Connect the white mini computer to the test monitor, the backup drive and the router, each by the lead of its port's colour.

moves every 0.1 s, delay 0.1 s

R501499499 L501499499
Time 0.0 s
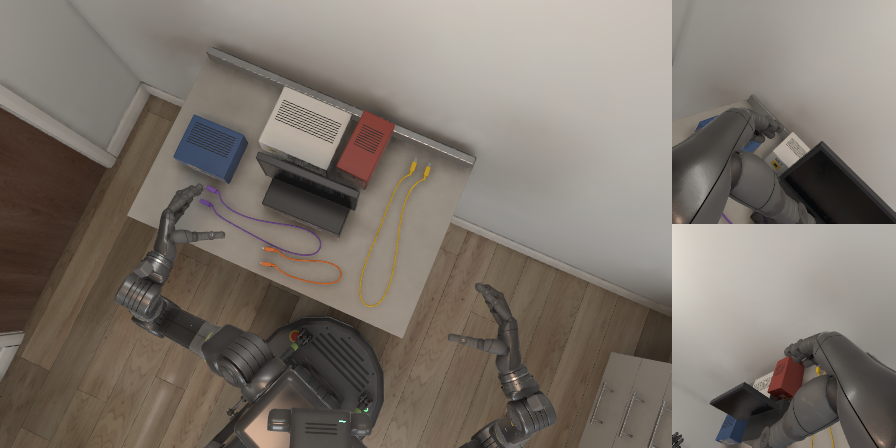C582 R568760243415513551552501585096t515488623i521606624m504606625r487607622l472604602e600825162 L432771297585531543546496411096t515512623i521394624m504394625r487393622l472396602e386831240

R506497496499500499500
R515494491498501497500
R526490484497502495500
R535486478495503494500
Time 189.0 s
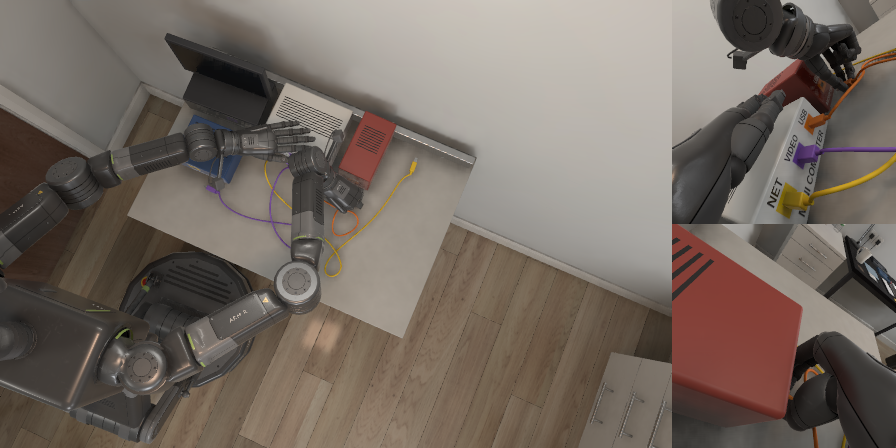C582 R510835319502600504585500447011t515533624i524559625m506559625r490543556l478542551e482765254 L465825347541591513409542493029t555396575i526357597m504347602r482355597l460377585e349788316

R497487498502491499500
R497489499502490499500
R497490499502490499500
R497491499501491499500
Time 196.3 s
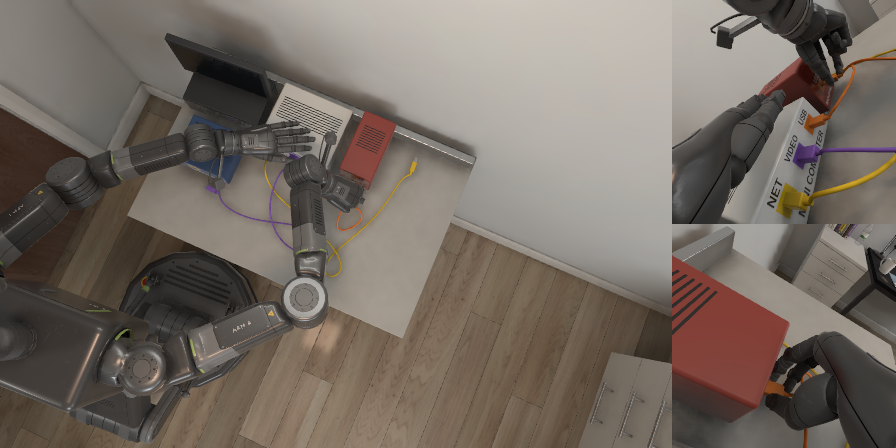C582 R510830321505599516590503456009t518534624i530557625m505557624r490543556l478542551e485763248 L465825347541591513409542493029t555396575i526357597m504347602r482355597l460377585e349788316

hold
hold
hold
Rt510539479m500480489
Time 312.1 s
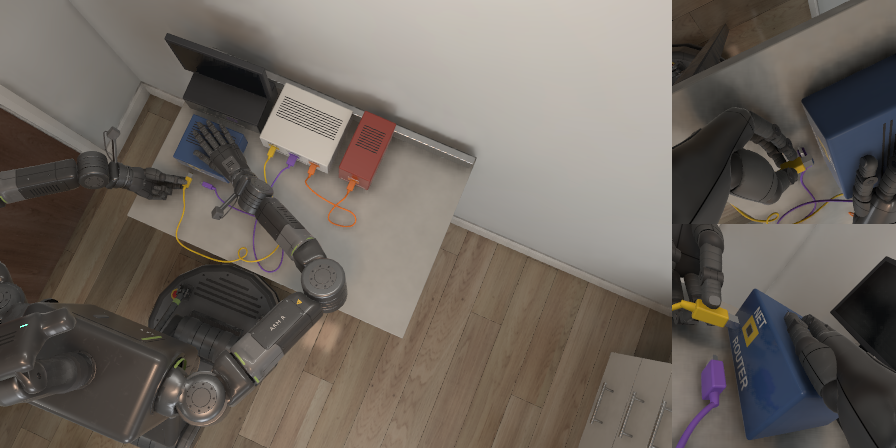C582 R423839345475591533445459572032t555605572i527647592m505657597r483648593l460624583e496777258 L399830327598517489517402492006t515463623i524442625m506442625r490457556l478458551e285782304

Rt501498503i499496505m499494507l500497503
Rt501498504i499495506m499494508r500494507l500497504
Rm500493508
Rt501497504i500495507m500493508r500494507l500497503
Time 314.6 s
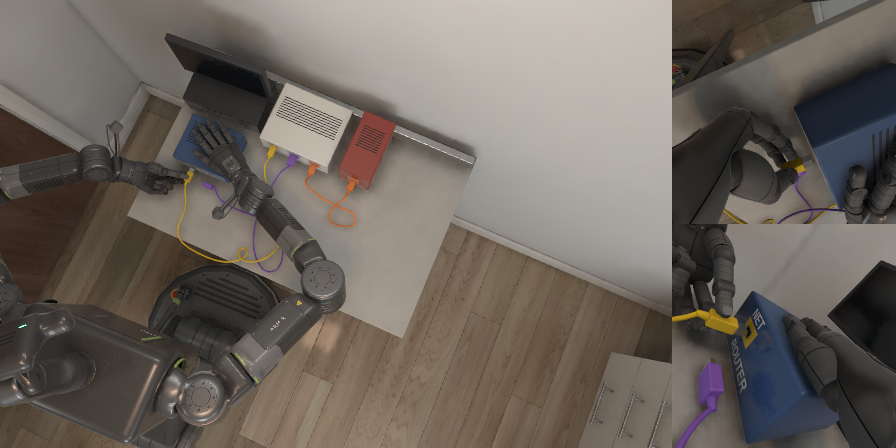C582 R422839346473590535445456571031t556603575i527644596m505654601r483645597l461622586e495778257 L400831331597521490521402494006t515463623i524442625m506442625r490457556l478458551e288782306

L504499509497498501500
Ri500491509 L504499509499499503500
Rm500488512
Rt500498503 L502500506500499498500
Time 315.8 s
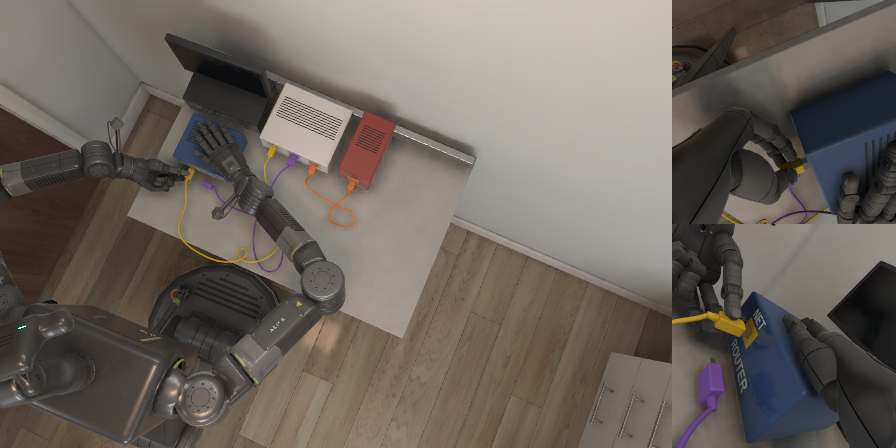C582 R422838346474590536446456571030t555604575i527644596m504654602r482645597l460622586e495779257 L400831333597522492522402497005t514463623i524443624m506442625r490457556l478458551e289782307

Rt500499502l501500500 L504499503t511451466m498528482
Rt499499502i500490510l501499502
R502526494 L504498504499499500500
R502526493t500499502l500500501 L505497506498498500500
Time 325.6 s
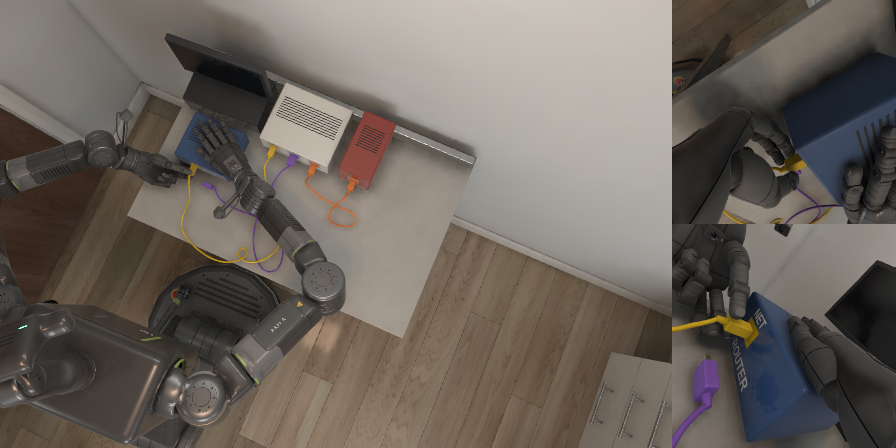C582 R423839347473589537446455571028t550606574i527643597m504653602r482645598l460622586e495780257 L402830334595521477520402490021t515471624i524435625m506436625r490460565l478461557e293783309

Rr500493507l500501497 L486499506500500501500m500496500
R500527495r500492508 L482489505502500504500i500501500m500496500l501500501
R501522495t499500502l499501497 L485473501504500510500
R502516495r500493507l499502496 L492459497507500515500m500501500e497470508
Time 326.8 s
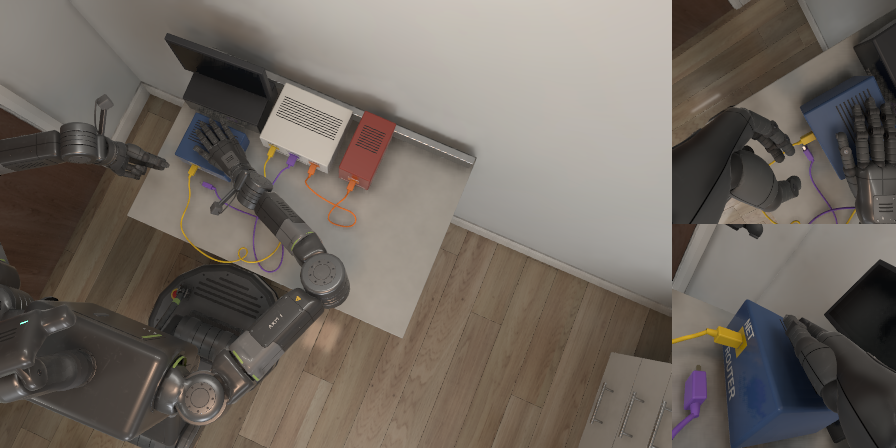C582 R424832346478593530444463574019t555604575i527633607m506641614r482638604l460622587e497765259 L394801332578560485556421475023t515473624i524435625m506434625r490460566l479461560e296763316

R508457486i500508493m499508494
R508463486i500508492m499511490
R507470489i501506494m499509492r500501499
R505482493m499506493
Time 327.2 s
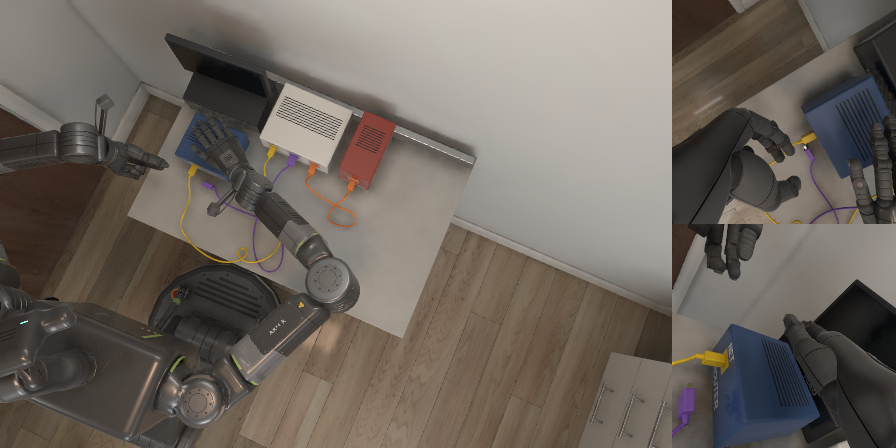C582 R427817341479593529444464574026t555604574i526642599m505648608r482644598l460622587e501752255 L394800332578560484556421475023t515473624i524435625m506434625r490460566l479461560e296762316

R503491496i500501499m500504495 L500500499
hold
hold
hold
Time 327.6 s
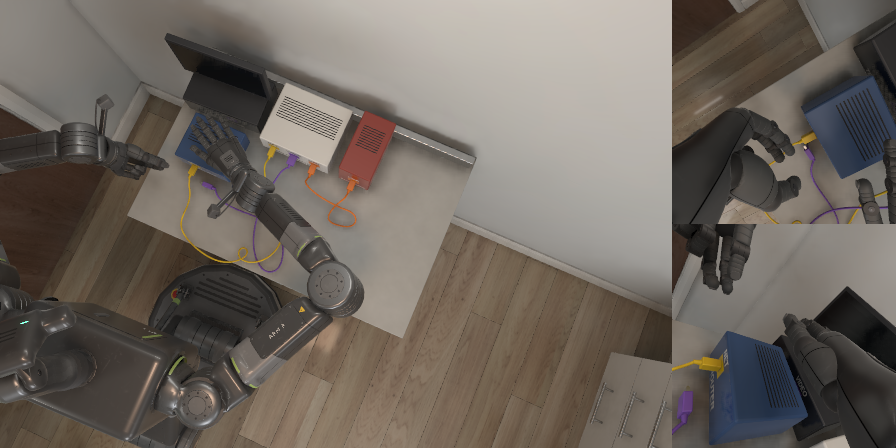C582 R428813340479593529444464575030t556604574i527643597m505653602r482645597l460622587e502749254 L394801332578560484556421475023t515473624i524435625m506434625r490460566l479461560e296763316

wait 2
R499499499 L500499497
L500499496
R499500499
hold
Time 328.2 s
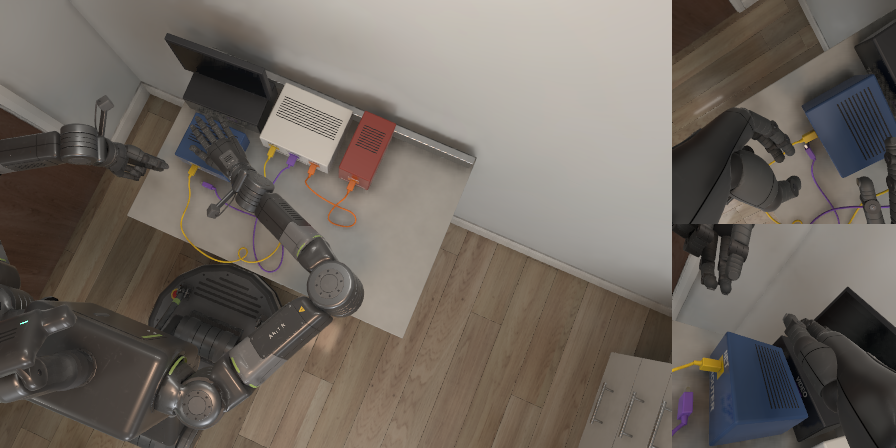C582 R428813340479593529444464575030t556604574i527643597m505653602r482645597l460622587e502749254 L394801331578560484556421475023t515473624i524435625m506434625r490460566l479461560e296763316

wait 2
Lt500501501i500498501
Lt500509502i500488502m500493501r500501505l501500501
Lt500523502i499474502m500480503r499499526l501502514
Lt500533499i498470499m499469501r496473550l499490538
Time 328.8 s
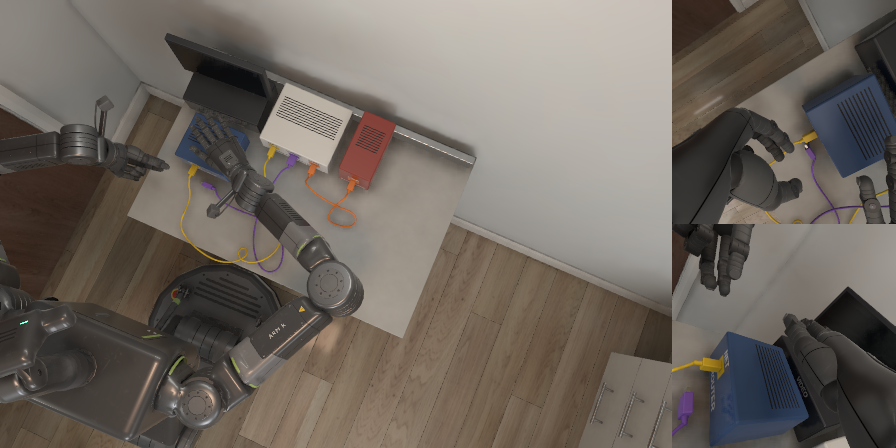C582 R428813340479593529444464575030t556604574i527643597m505653602r482645597l460622587e502750254 L394801331578560484556421475045t515483626i524420628m506426627r490462576l479463564e296763316

Lt500529497i498474496m498469499r497442547l494458545
Lm498479498r499443526l493438526
Lt500507498l494449503
Lr501484498l498474493
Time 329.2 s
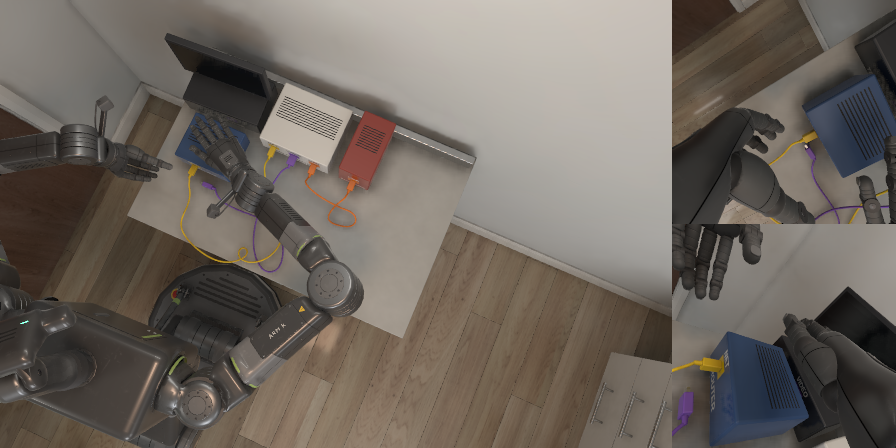C582 R428813340479593529444464575030t556604574i527643597m505653602r482645597l460622587e502750254 L394801331578560484556421475096t515511623i522395624m504395626r487405624l473411609e296763316

Lr500491498l500491495
hold
Rl500501498
Rl500502497
hold
Rt512490506i499495506m500497503r500500501
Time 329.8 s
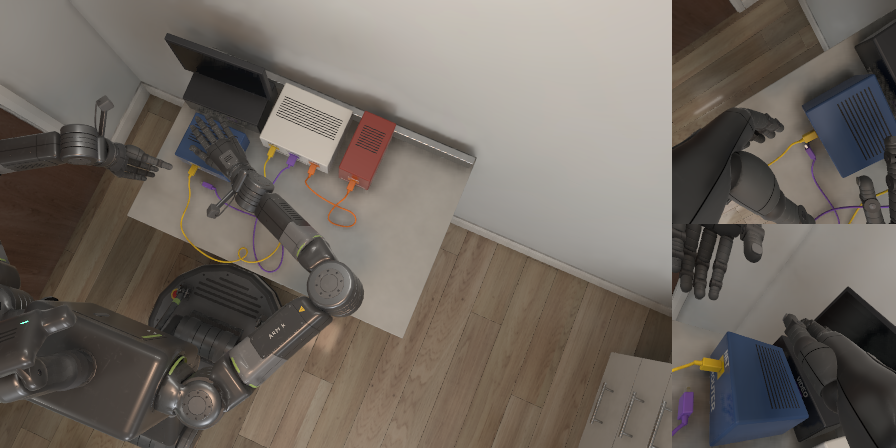C582 R428813340479593529444464575030t556604574i527643597m505653602r482645597l461622587e502750254 L394801331578560484556421475096t515512623i522394624m504393626r488393622l473399604e296763316

Rt523464523i497483517m500486513r501494507l500501499
Rt511435540i495471523m499473519r503483515l503496505
Rt474415544i496471519m499463518r504477518l508489511
Rt444420527i498480510m500472511r504476514l509486513
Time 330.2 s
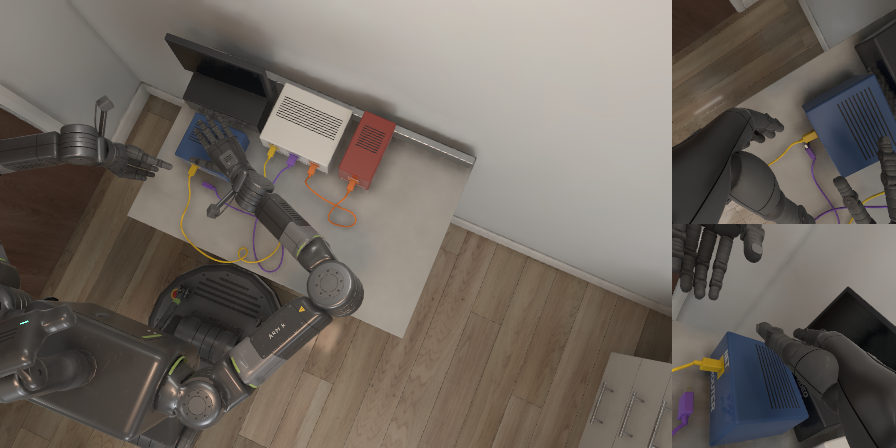C582 R428813340479593529444464575055t575555606i522619618m504631619r484633609l463619590e502750254 L394801331578560484556421475096t515512623i522394624m504393626r488393622l473399604e296763316

Rt449448508m500482504r503478510l507491508
Rl503494504
Rt488491497r500494502l502496503
Rt495497499
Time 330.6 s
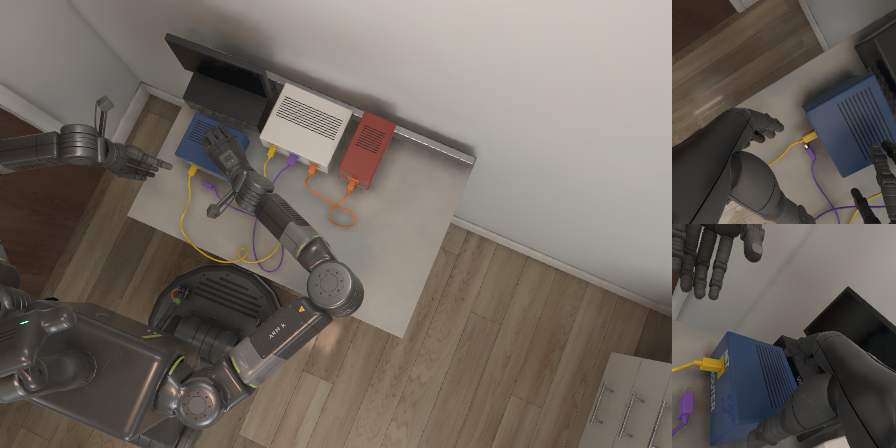C582 R428813340479593529444464575096t519489624i521605624m504607626r488608622l471605602e502750254 L394801331578560484556421475096t515512623i522394624m504393626r488393622l473399604e296763316

hold
hold
hold
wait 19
R506490500499503502500t500501501i500497501m500499500r500499500l500499500 L496488501502503497500t500496501i499503501m500501499r500501500l499502501
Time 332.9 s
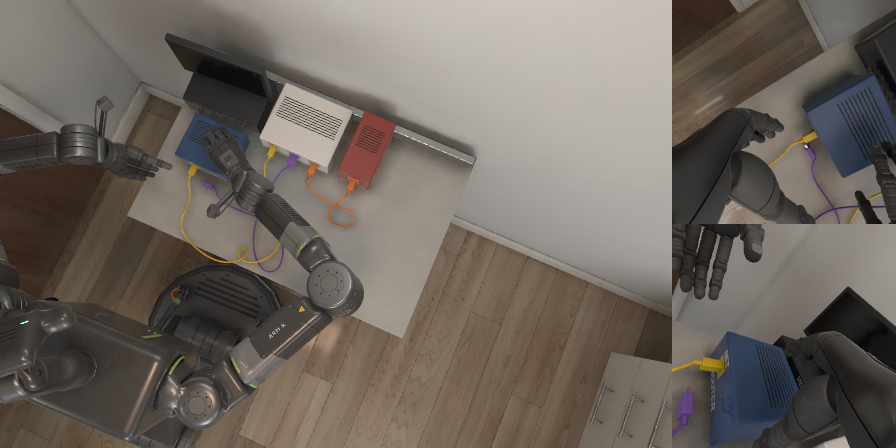C582 R428813340479593529444464575096t515487623i521605624m504607626r487607622l472604602e502750254 L394801331578560484556421475096t515512623i522394624m504393626r488393622l473398603e296763316

R513480501498506504500t500507501i500489501m500493499r500493500l500495503 L492476504505505494500t500488501i499511501m500507499r500507500l500506503
R522467503497509505500t500512502i500485501m500488500r500488500l500492504 L486462508508508490500t500484501i500516501m500512500r500512500l500510504
R528460504495512507500t500514501i500488500m500488500r500489500e502462487 L483455510510510488500t500487500i500512500m500512500r500512500l500512503
R532454506495514508500i500489500m500488500r500489500l500493503e501460485 L483452516512512488500t500488500i500511500m500512500r500512500l499512502
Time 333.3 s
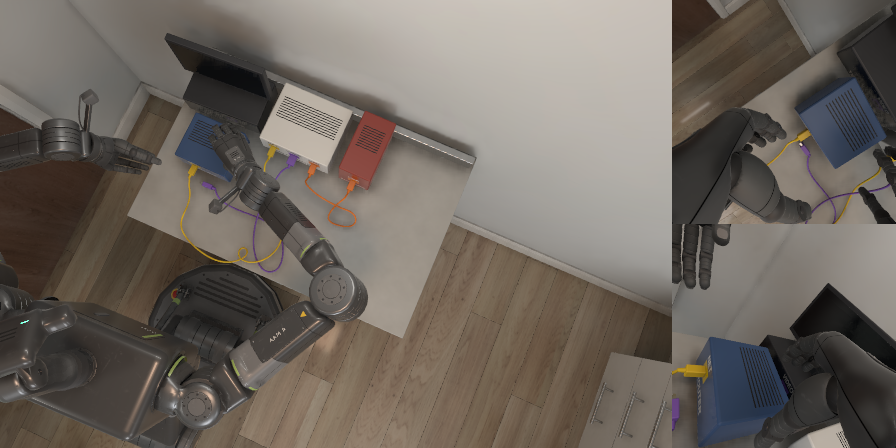C582 R435803341475593527455464582079t515499626i521590625m504595625r487595622l472597606e503741250 L390788334583552482543418463074t515496624i521410625m504405625r488405622l473412610e288760311

R532453508495514509500i500489500m500488500r500489500l500493503 L486456522513513489500t500493500i500511500m500512500r500512500l499502500
R530455512495514510500t500504499i500495500m500488500r500489500l500489502 L489463530515513492500t500493500i500505500m500512500r500512500
R528456517495514512500t500509500i500496500m500495500r500495500 L492468536516513494500i500504500m500505500r500505500l500501499
R525458523496514514500t500502500i500499500m500500499r500495500l500494500 L495473539517512496500t500500501i500501500m499500500r500504500
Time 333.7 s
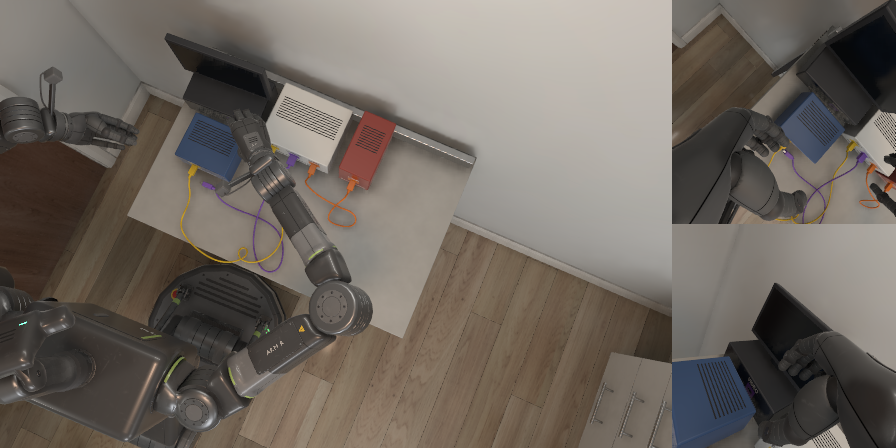C582 R447785346468591526476465591059t515507625i521581625m504582625r487583622l472585609e505733245 L385773345585547476525423441054t515487624i521419625m504419625r488418622l472416610e284758308

R521461526496513515500t500514499i500490499m500496499l500497500 L497477541518512497500t501489499i500507499m500502499
R517465529497512515500t500500499i500499500m500498500r500498500 L497479543518511498500t500499500i500501500m500502500e511496508
R514467532498512515500t500503500m500498501r500499500 L498481544518511499500t500491499i500504500m500504500e511496508
R512471533499511516500 L499484544518511499500t500504500i500497500m500501500
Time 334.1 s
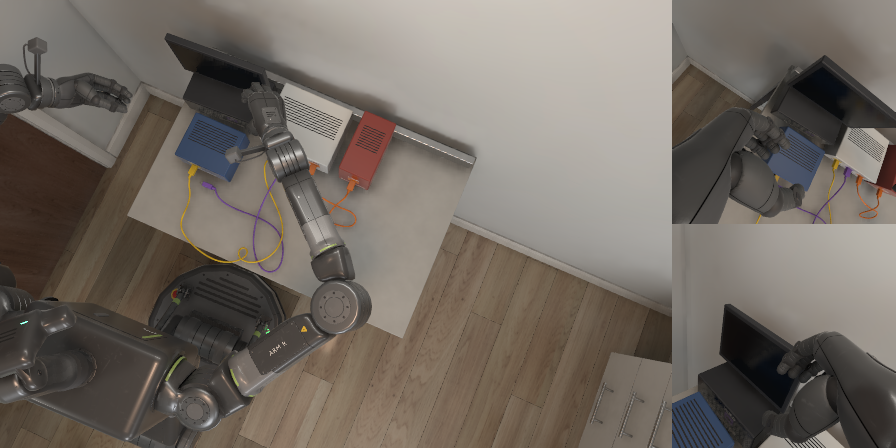C582 R453773356456585528496467594050t515513624i521577625m504580625r487580622l472582609e504734246 L384766360583549474514437424047t515483624i521423625m504420625r488420622l473418609e287757310

R511474533499511516500 L500487544519511499500i500498500
R512479533497511516500 L502488545519511499500t500505500
R513485531496511516500e483504522 L504491543519511500500
R513496527494510516500 L506495542518512500500
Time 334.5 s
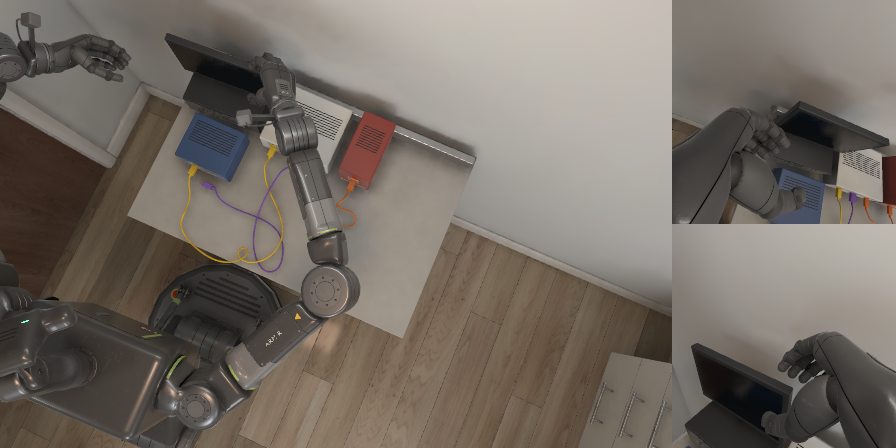C582 R457763370443576532517472595051t515514625i521579625m504580626r488580622l472582609e500737254 L384761378580555474500457410050t515485624i521421625m504421625r488420622l473418609e293757315

R514506523492509515500 L508498541518512500500
R514520517489507514500 L513505538517512499500
R513527513489506512500 L518511536517513499500
R511527508490504509500 L523521532516514498500
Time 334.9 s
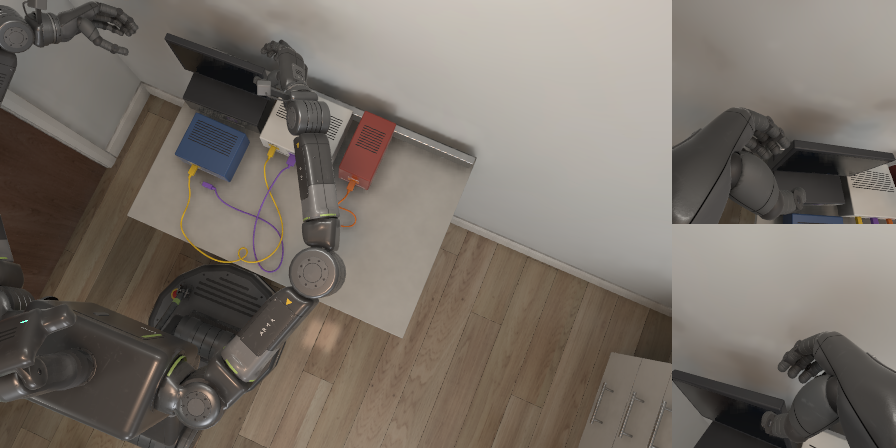C582 R462769380431566530533491594051t515514625i521579625m504580626r487580622l472582609e492744263 L388763396575561474481482403050t515486624i521421625m504421625r488420622l473418609e309758321

R508520505493503507500 L527527528515514498500
R505510501496501504500 L525527520512511499500
L520520513510508499500
L510511506506504500500
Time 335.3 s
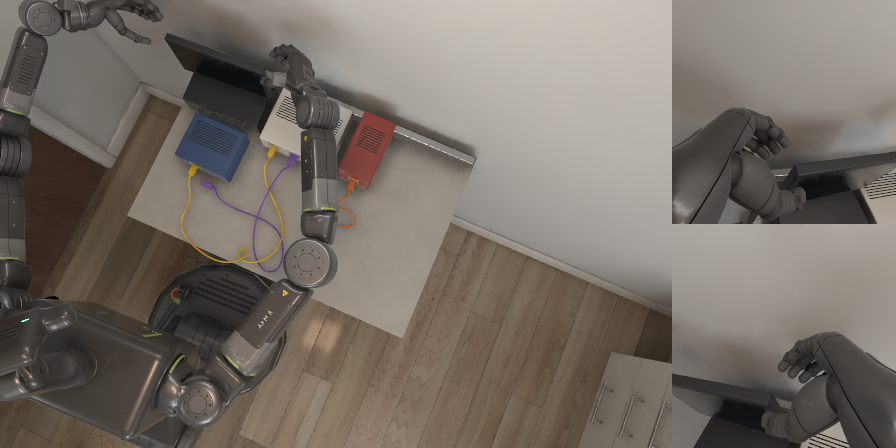C582 R464774381428564527535500594051t515514625i521579625m504580626r487580622l472582609e489748266 L397773406572564473466498406050t515486624i521421625m504421625r488420622l473418609e325761325

hold
hold
L500498498500500500500
hold
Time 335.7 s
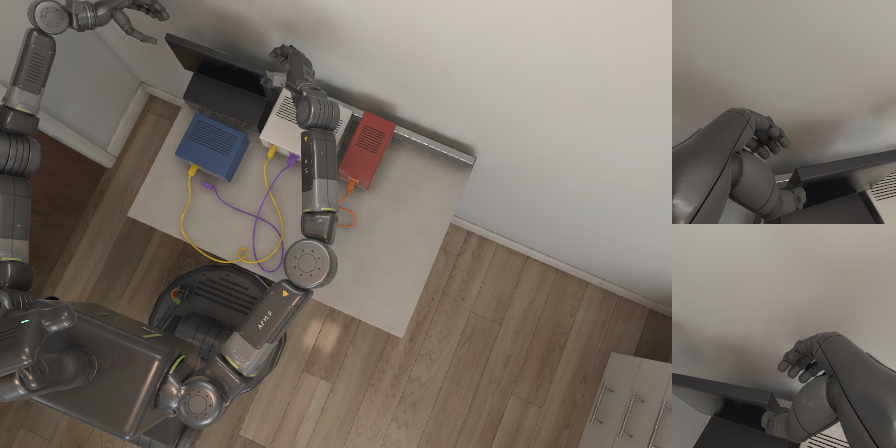C582 R464774381428564527535500594051t515514625i521579625m504580626r487580622l472582609e489748266 L398774406572564473464500407050t515486624i521421625m504421625r488420622l473418609e327761325

hold
hold
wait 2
L500498497
hold
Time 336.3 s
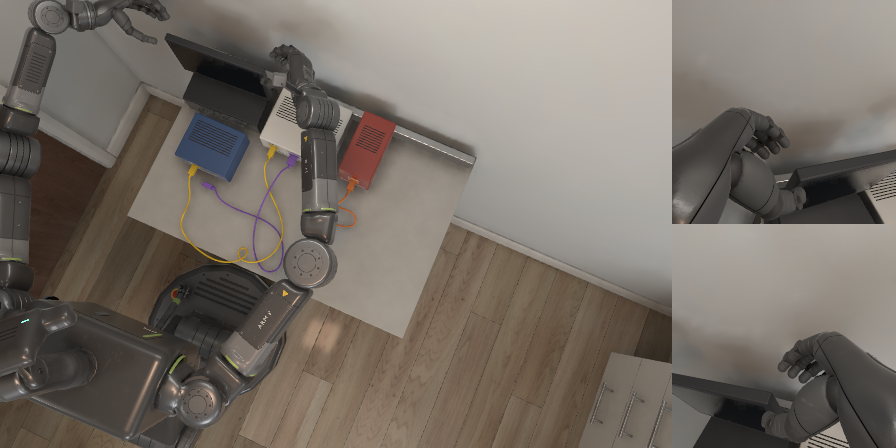C582 R464774381428564527535500594051t515514625i521579625m504580626r487580622l472582609e489748266 L398774406572564473464500407050t515486624i521421625m504421625r488420622l473418609e328761325

hold
hold
R496502499t500505500i500495500m500495500r500495500l500495500 L504502496t500495500i500505500m500504500r500505500l500505500
R491507500 L508507493
R484513502t500501500i500499500m500499500 L514513491m500504500
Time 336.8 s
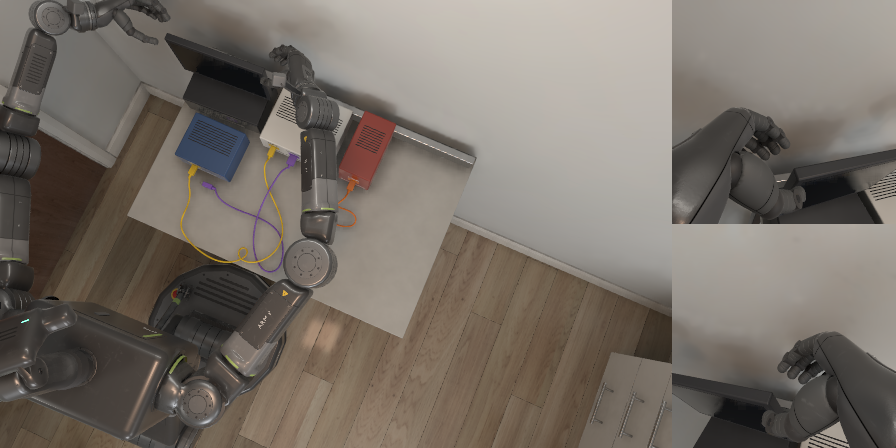C582 R463775381428564527535500594043t515518625i521575625m504576626r488576622l472578609e489748266 L399775405571564473464500407043t515482624i521425625m504424625r488424622l472422609e327762325

R480516504500501499500t500512498i500494499m500497499 L518516490t500488498i500505499
R479517504t500501500i500499500m500499500 L519517489t500499500i501500500
R481515504t500507499i500495500m500496500 L518516490i500499501e500508498
R485513502t500496500i500502500m500501500 L514513491i500498501e501506499
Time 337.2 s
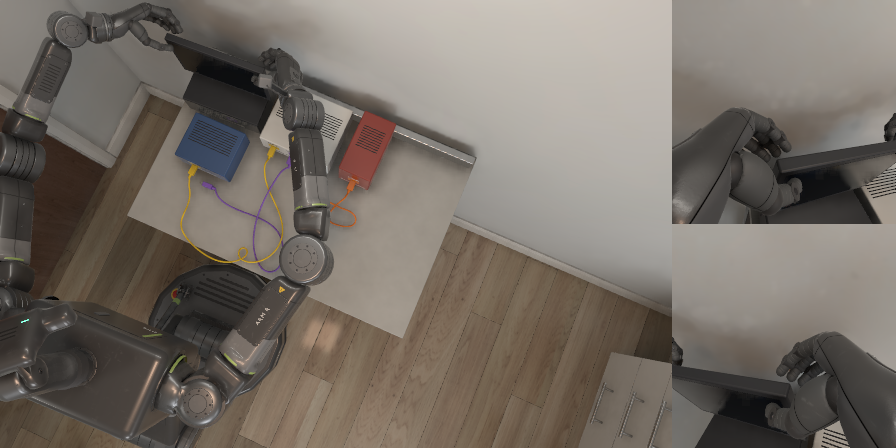C582 R455782384429565527536500593036t515523624i521572625m504574625r488575622l472577609e487750269 L406782402571564473464500407038t515478624i521426625m504425625r488425622l472423609e326767324

R487509502m500501500 L511509493
R490507501 L509507494
R492506501 L508506494
R495504499 L505504496
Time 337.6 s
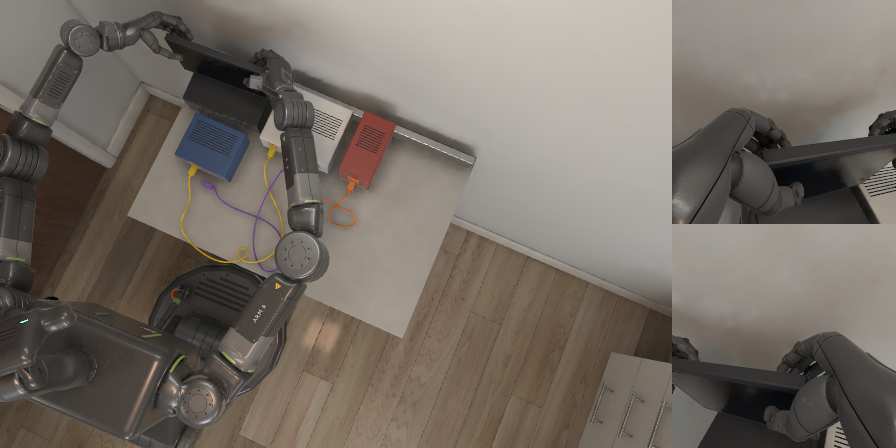C582 R451786385429565527536500593040t515520624i521574625m504574625r488575622l472577609e485752270 L410786400572564473464500407039t515480624i521426626m504425625r488425622l472423609e327769324

hold
hold
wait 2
Rt500502500i500498500m500497500r500497500l500497500 Lt500498500i500504499m500502500r500503500l500503500
Rt500504500i500496500m500495500r500494500l500495500 Lt500496500i500506499m500504500r500505500l500505500
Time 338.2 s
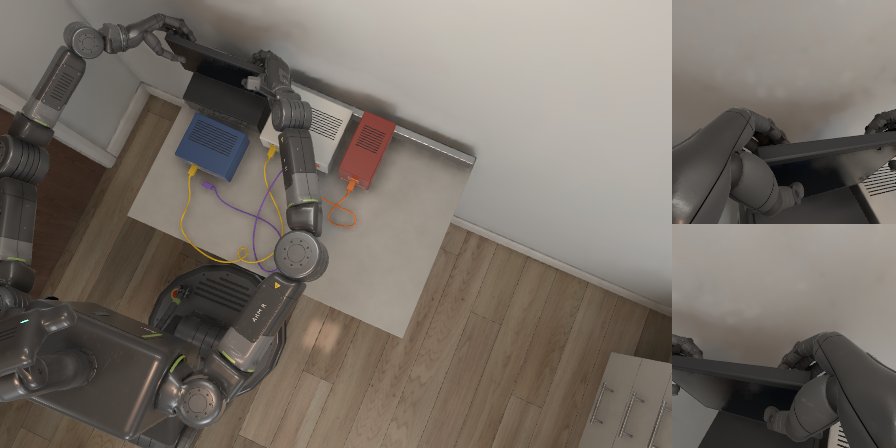C582 R450786385429565527536500593040t515520624i521574625m504574625r488575622l472577609e485752270 L410787400572564473464500407039t515480624i521426626m504425625r488425622l472423609e327770324

Ri500496500m500495500l500495500 Lr500505500l500505500
Rt500503500i500496500m500495500r500494500l500495500 Lt500496500i500504500m500504500r500505500l500505500
Rt500503500i500496500m500495500r500494500l500495500 Lt500497500i500503500m500504500r500505500l500505500
Ri500496500m500495500r500494500l500495500 Lt500497500i500503500m500504500r500505500l500505500
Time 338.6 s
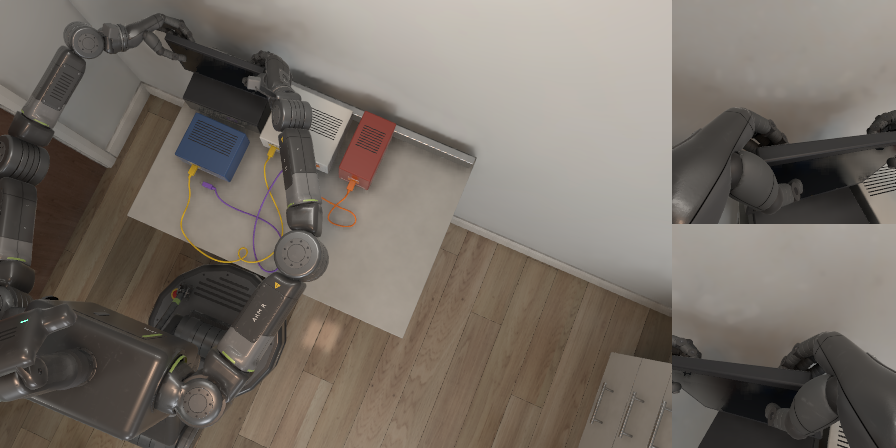C582 R450786385429565527536500593030t515524624i521569625m504568625r488567622l472570609e485752270 L410787400572564473464500407029t515475624i521433625m504430625r488432622l472430609e327769324

Rt500503500i500496500m500495500r500494500l500495500 Lt500497500i500504500m500504500r500505500l500505500
Rt499503500i500496500m500495500r500494500l501495500 Lt500496500m500504500r500505500l500505500
Ri500496501m500495500r500494500l501495500 Lt500496500i500504500m500504500r500505500l500505500
Rt500503501i500496501m500495500r500499499l500495500 Lt500496500i500504500m500504500r500505500l500505500
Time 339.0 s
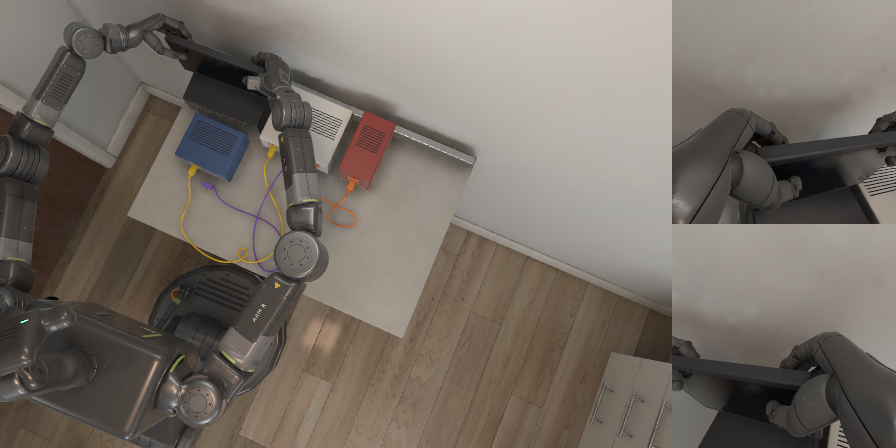C582 R451786385429565527536500593021t515527624i521564625m504562626r487561622l472563609e485752270 L410787400572564473464500407020t516471624i521437625m504436625r488438622l472437609e327769324

Rt500504501i500495500m500499500r500500499l500495500 Lt499496500i500504500m500504500r500500499l500505500
Rt500505500i500493499l500495500 L500498497t499501500i500504500m500504500l500506500
Rt500501499l500499500 Li500499500m500504500l501500500
Rt502523492i499487495m500491497r500497499l501498499 Lt501487496i500505498m500502499r500501500l501501499
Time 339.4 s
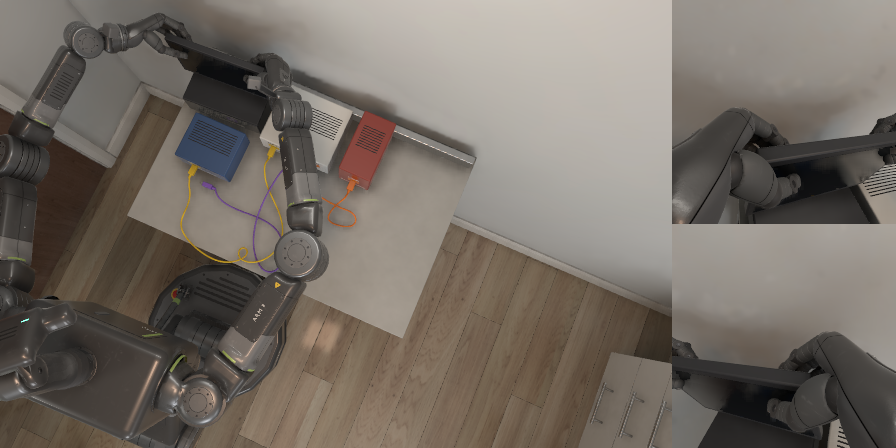C582 R451786385429565527536500593016t515530625i521560626m504561626r487561622l472559610e485752270 L410786400572564473464500407016t515470625i521440626m504439625r488439621l471441610e327769324

Rt506543478i498477489m501486494r501494498l501496499 Lt504464484i499517493m500507496r500503499
Rt509554463i498469482m501482491r501492497 Lt508450469i498528486m501514492r500506498l501504499
Lt509448465i498531484m501516492r501507497
R500498498t509553463i497469483m501482491l501496499 Lm501517492l501505499
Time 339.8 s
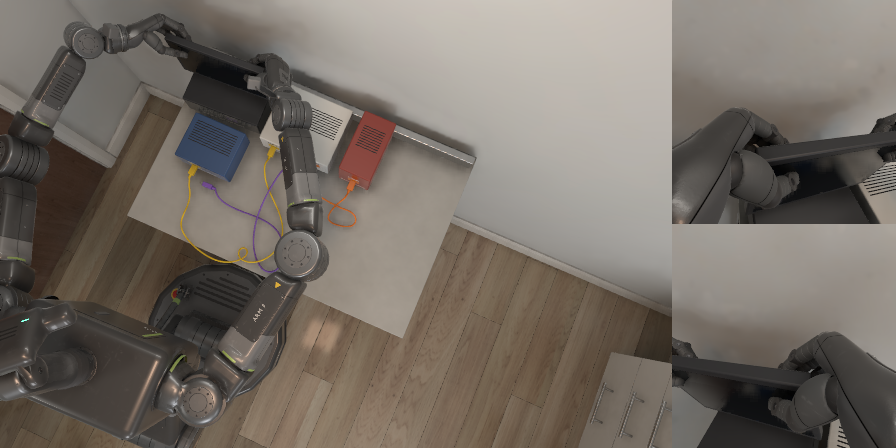C582 R450786385429565527535499594011t515532624i521558625m503559625r488559621l472558610e485752270 L410787400571564473464500407011t515467623i522441625m504440625r488440621l472440609e326770324

Ri498468482l501495499
Lr500506498l501505499
Lm500516492
L501498499
R501495499 L501495499
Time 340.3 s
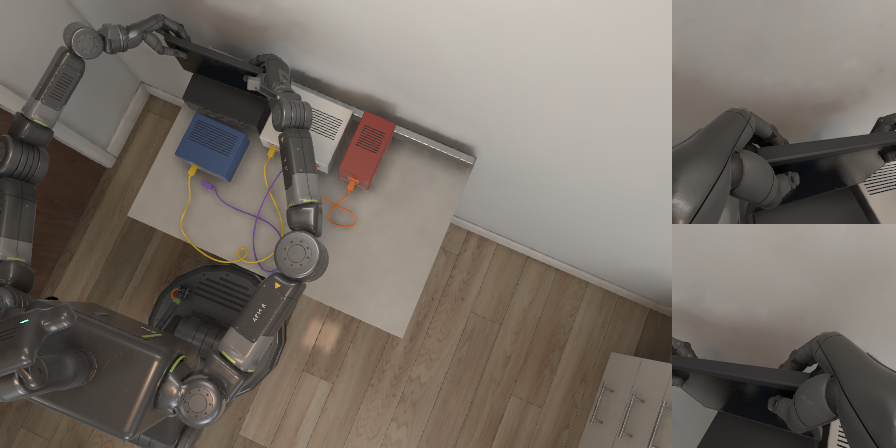C582 R450786385429565527535499594011t516532624i521558625m509558625r488558621l472558610e485752270 L410786400572564473464501407011t515467624i521441625m504441625r488440621l472441610e326770324

R501489499i498469483l502495498 L501489499
R501483499 L501483499
R500478498 L500478498
R500478496m496482490l502496499 L499478496
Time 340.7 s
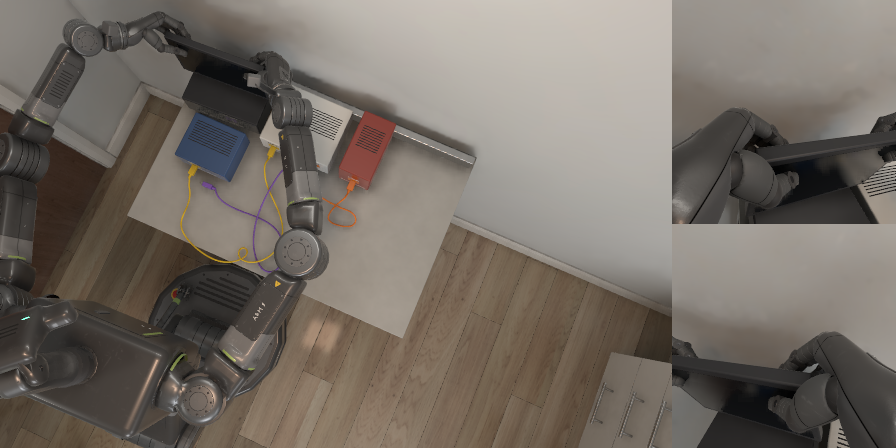C582 R451783386429565527535500594011t515532624i521558625m509558625r488558621l472558609e485750270 L411784401571564472464500407011t515467624i521441625m504441625r488440621l471441610e326768324

L498483495
R501490496
L500494498
Rm496481490l503495498
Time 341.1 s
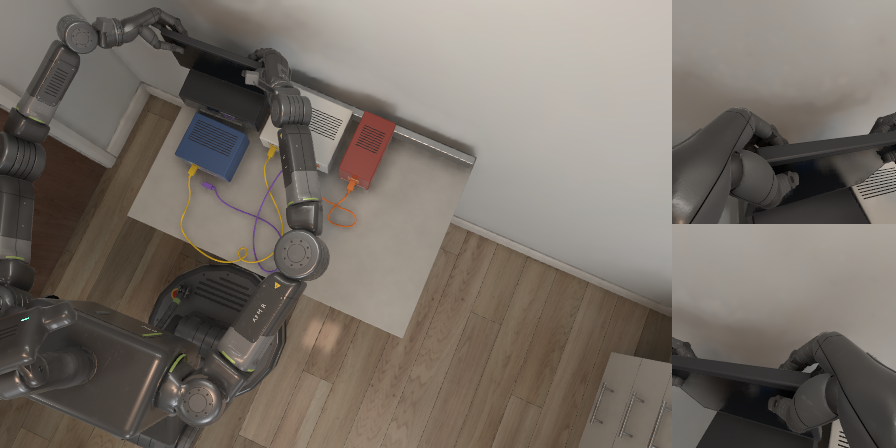C582 R450780385429565527535500594011t515532624i521558625m509558625r488558621l472558610e485748270 L410780400571564472464500407011t515467624i521441625m504441625r488440621l471441610e326767324

L500496498499499500500
hold
R501495496499502500500m503485492l503496499 Lr501507498l503504499
R501495496
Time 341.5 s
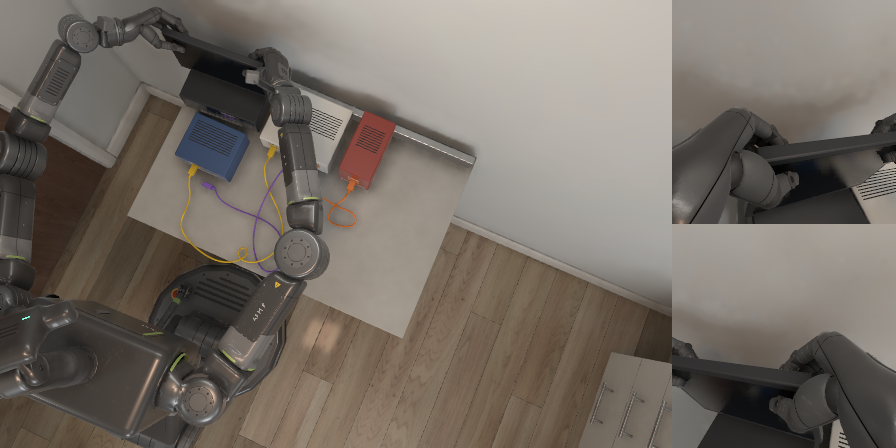C582 R450780385429565527535500594011t514532624i520558625m501558625r487558621l473558609e485748270 L411781400572564472464500407011t515467624i521441625m504441625r488440621l472441610e326767324

hold
Rt511553463m502483492l502496498 Ll502506498
hold
L500495498500499500500
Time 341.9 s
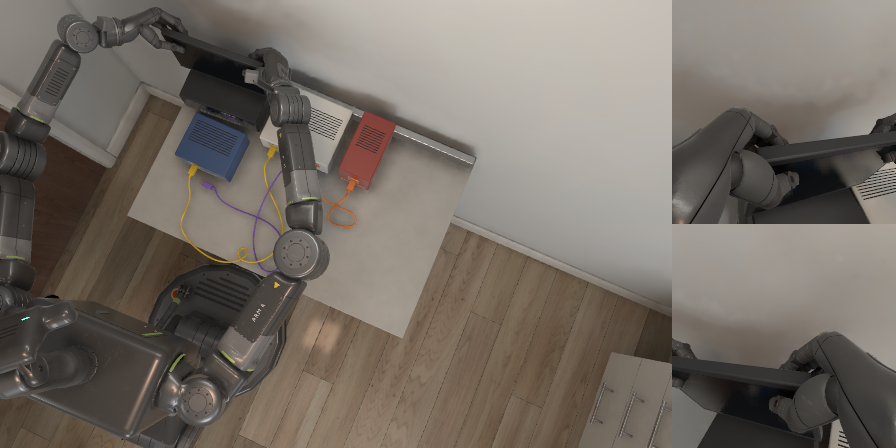C582 R450780385429565527536500593011t515532624i521558626m505558626r488559621l473558609e485748270 L410780400572564472464500407011t515467624i521441625m504441625r488441621l472442609e326767324

R501495496m500482490l500497499
hold
R501495496m498481490
R501495496m496480489l501496499 L499496497
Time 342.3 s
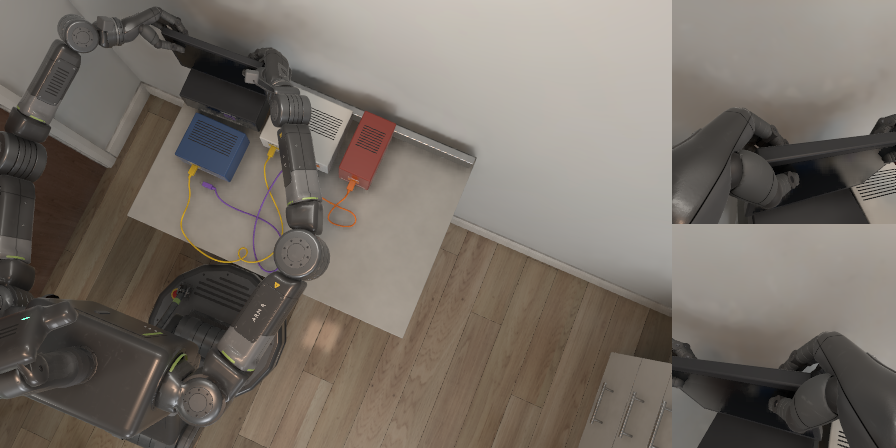C582 R451780385429565527536500593011t514532624i521558626m506558626r488559621l473559609e485748270 L411780400572564472464500407011t515467624i521441625m504441625r488441621l472442609e327767324

Rt511553463m499482490
Rt512553463m504485493
R501493496 L499493498
R501484496m503484492l501496499 L499484498
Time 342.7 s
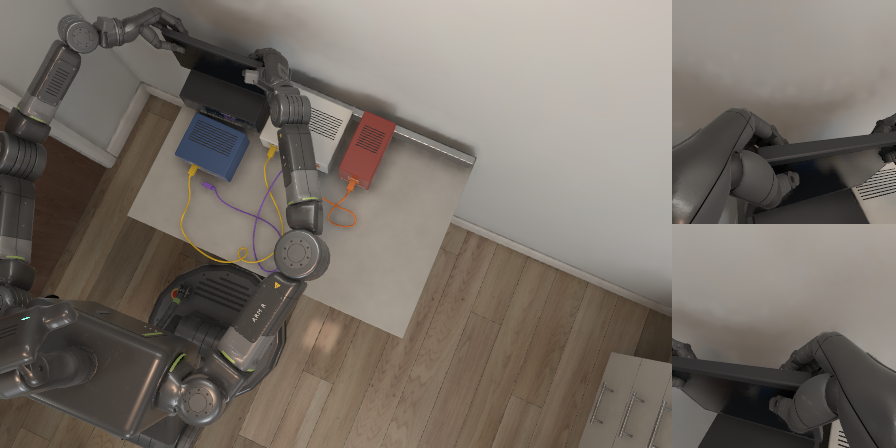C582 R450780385429565527536500593011t514532624i520558626m503558626r488559621l473558609e485747269 L411780400572564472464500407011t515467624i521441625m504441625r488441621l472442609e326767324

R501472496m502483491 L499473498
R501460496 L499461497m501515492r501508497l502505499
R502455494 L500457495
R506455489 L503455490
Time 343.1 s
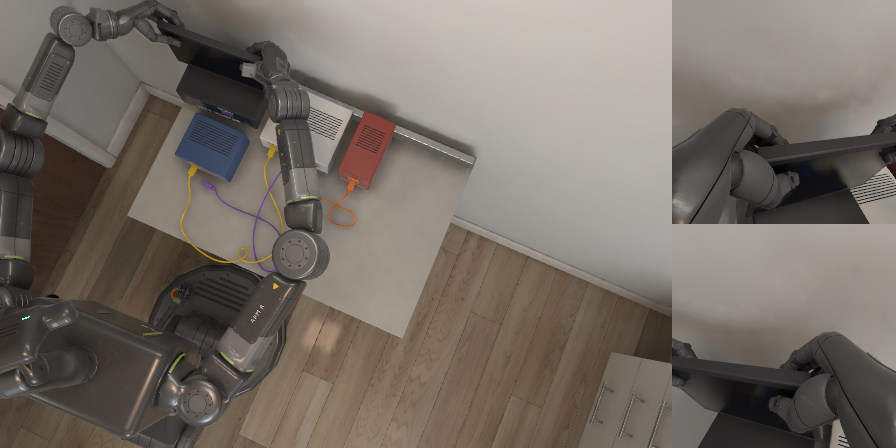C582 R450769385429565527536500593011t515532624i520558626m504558626r488559621l473558609e484742269 L411769400572564472464500407011t515467624i521441625m504441625r488441621l472441610e328761325

R510459481e508479488 L508460483l502504499
R516471470500502500500e521480478 L514471474500500501500e496489499
R520482462e529483469 L519482467e492495499
R522492458500502501500e531488466 L521491462e490501499
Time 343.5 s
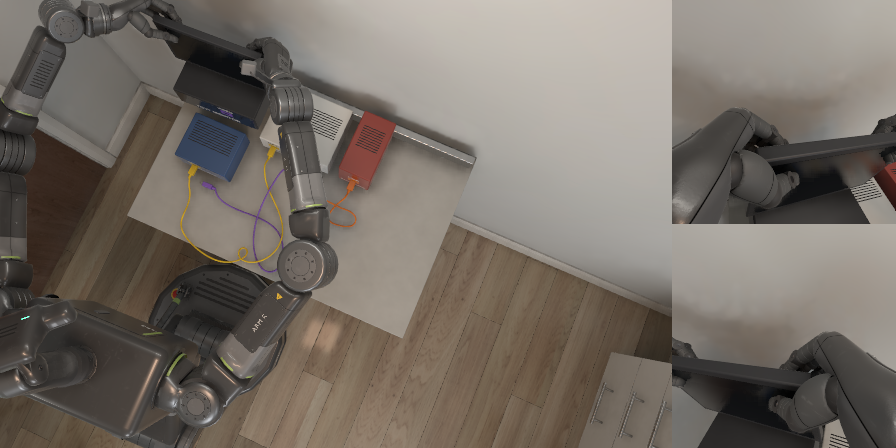C582 R454758378429565528537500593011t515532624i521558626m504558626r488559621l473558609e489735264 L415759394571564472463500407011t515467624i521441625m504441625r488441621l472441610e327757325

R523495458499502501500e529491465 L521495461499501500500e492503499
R522496459499502500500e526493465 L520497462e494503499
R522496459499502500500m501482490l499496499e524495464 L521496463500501500500e499500500
R521496459500502500500e522497464 L520496463e499500500
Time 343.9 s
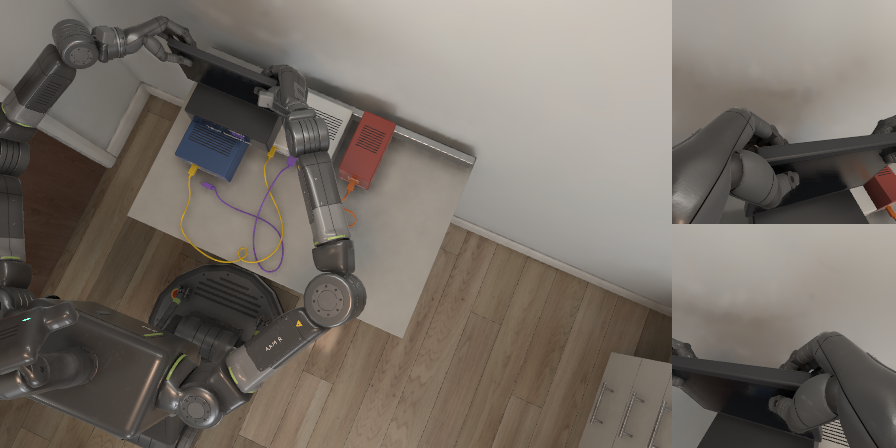C582 R464758361430565530539500592011t515532624i521558626m505558626r488558621l472558609e503730245 L425758377571564470461500408011t515467624i521441625m504441625r488441621l472441610e322758325

R521496458500502500500e520498463 L520496463500501500500e501499500
R521495459500502500500e518500463 L520496462e503498500
R521495459499502500500l500495499e516502463 L521496462500501500500e505497500
R521496459499502500500e515504463 L521496463e507497501
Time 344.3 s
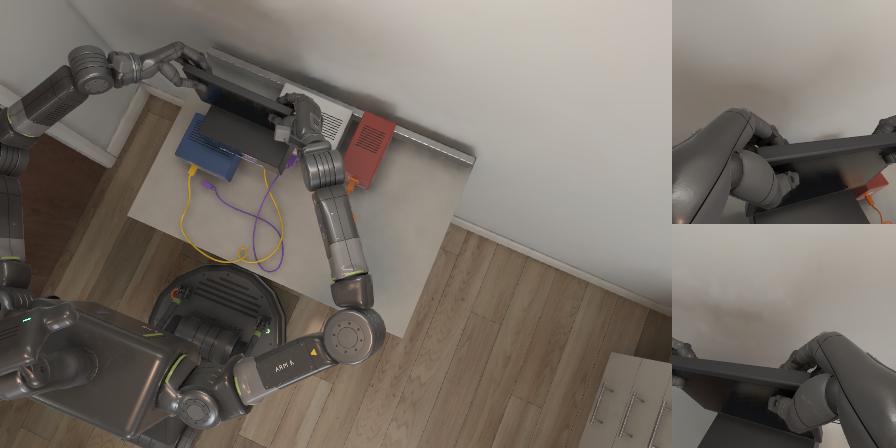C582 R472757345431565532541499591011t515532624i521558626m506558626r488558621l472557609e511730230 L433758363570564469460500409011t515467624i521441625m504441625r488441621l472441610e322757325

R520497459499502501500e513506463 L520497463499501500500e509497501
R520496459e512508462 L520496463e512497502
R520495459499502500500e510510462 L520496462500501500500e513496502
R520495460500502500500e508511462 L520496462e513495501
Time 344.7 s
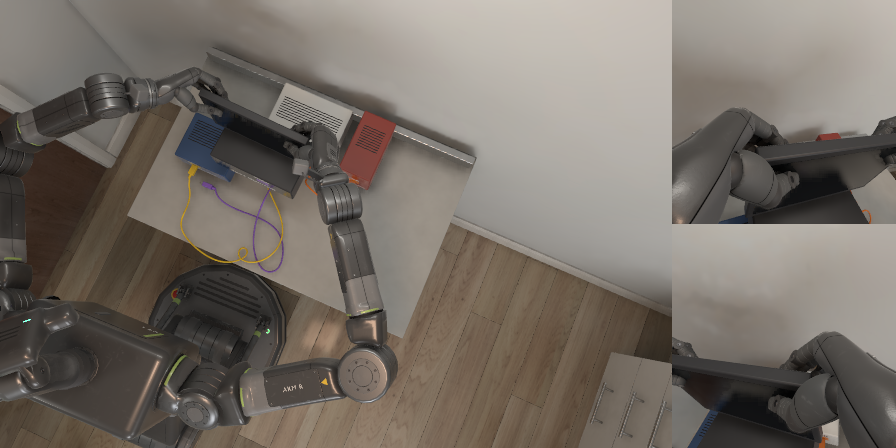C582 R481758330431565533543500590011t515532624i521558626m506558626r488558621l472557609e516733214 L442758349569564467458500409011t515467624i521441625m504441625r488441621l472441610e326757325

R519495460500502500500m499482490l501495499e507513463 L520496462500501500500e517495502
R519496460499502501500e505515463 L520495463e518495501
R519496460499502500500m498481489l501494498e503516464 L519497463499501501500e519496501
R519495461499502500500m496480488e501518464 L519496463e521495500
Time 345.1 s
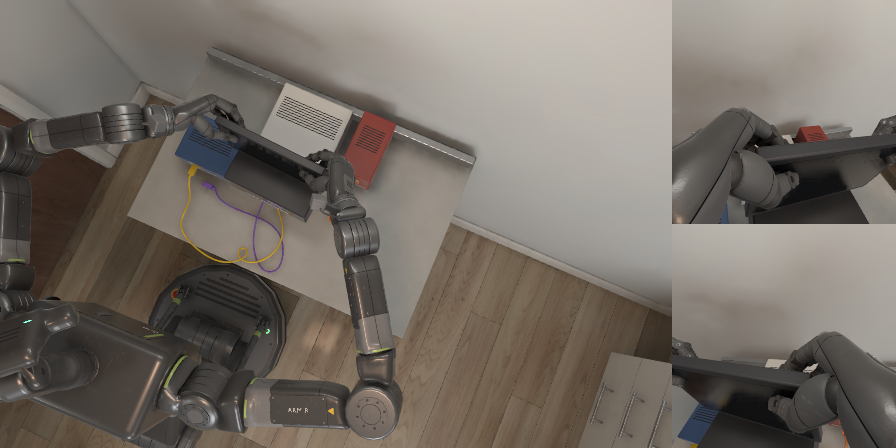C582 R489758315432565534545500589011t515532624i521558626m508558625r488558621l473557610e518739199 L451758334569564466456500410011t515467624i521441625m504441625r488441621l472441610e332755326

R518496461500502500500i498469483m498481489e500520466 L519496464500500500500e522495500
R516496466m500483491e499517470 L516496469500500500500e518495500
R512496473499502500500 L512496475e517495499
R506496484m502485493 L505496486500500500500e511496499
